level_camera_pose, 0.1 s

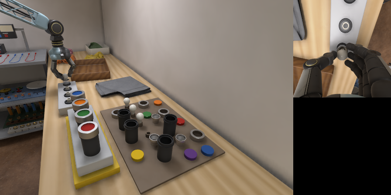R -514 364 994, 0 100 1, -86 1 -50, 30, tips 0 -27 176, 30 20 177, 0 27 179, -30 20 177. Camera 1279, 1 46 89, 100 -2 0
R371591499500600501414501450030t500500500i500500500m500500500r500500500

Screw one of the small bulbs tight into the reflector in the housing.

R371592498500600501401500486015t500505498i500502500m500498499r500502500
